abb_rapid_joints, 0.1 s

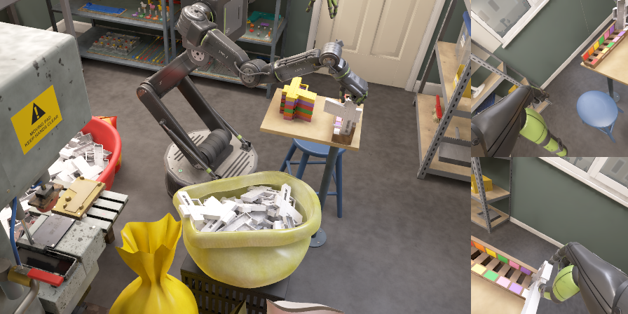R joints 68 9 -10 56 31 -86 -1, 686 -175 181, -5 22 -97, 97 22 0, 26, tips 14 18 124, 15 73 125, 6 45 63, -10 43 56, -22 41 50. L joints 90 89 -60 132 85 -85 42, 366 340 261, 0 0 -100, -100 0 0, 96, tips 15 12 123, 21 -106 124, 4 -106 125, -13 -107 122, -28 -104 102. Torso joints 332. Base. Camera 899 -1493 975, -34 68 -65, 88 48 4
T_ROB_R: MoveAbsJ [67.6,9.1,-9.6,55.7,30.9,-86.3,-1.0], vmax, fine, tool0;
T_ROB_R: g_MoveTo 25.6;
T_ROB_R: Set_thumb [14.4,18.3,124.3];
T_ROB_R: Set_index [15.3,73.0,125.5];
T_ROB_R: Set_middle [6.4,44.8,62.8];
T_ROB_R: Set_ring [-10.1,42.7,55.6];
T_ROB_R: Set_little [-21.8,41.5,50.5];
T_ROB_L: MoveAbsJ [90.2,89.2,-59.9,131.6,85.2,-85.3,42.4], vmax, fine, tool0;
T_ROB_L: g_MoveTo 96.0;
T_ROB_L: Set_thumb [15.1,12.0,123.1];
T_ROB_L: Set_index [21.1,-105.7,124.2];
T_ROB_L: Set_middle [4.0,-106.2,125.3];
T_ROB_L: Set_ring [-12.5,-106.9,121.5];
T_ROB_L: Set_little [-28.1,-104.4,102.2];
Set_torso [332.1];
Set_base [0.0,0.0,0.0];

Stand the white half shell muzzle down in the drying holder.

T_ROB_R: MoveAbsJ [66.4,9.0,-10.0,57.4,30.5,-86.1,-0.6], vmax, fine, tool0;
T_ROB_R: g_MoveTo 10.5;
T_ROB_R: Set_thumb [15.2,30.2,122.3];
T_ROB_R: Set_index [15.9,61.4,123.3];
T_ROB_R: Set_middle [6.4,44.3,63.2];
T_ROB_R: Set_ring [-10.5,42.4,55.8];
T_ROB_R: Set_little [-21.3,41.1,51.2];
Set_base [-0.1,0.2,0.0];
